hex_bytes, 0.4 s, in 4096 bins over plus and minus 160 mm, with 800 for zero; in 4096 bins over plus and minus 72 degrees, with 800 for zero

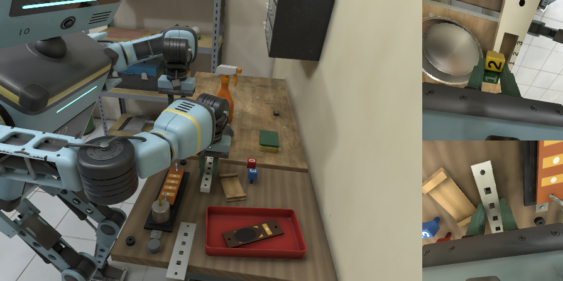R 14 526 631, -1 100 -1, -99 0 12, 25. L -95 436 832, 0 100 0, -99 0 13, 27. Base. Camera 563, 2 55 84, 100 -4 0

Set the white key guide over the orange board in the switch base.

8978D7539800800800D0F800800800800800800D06800800800
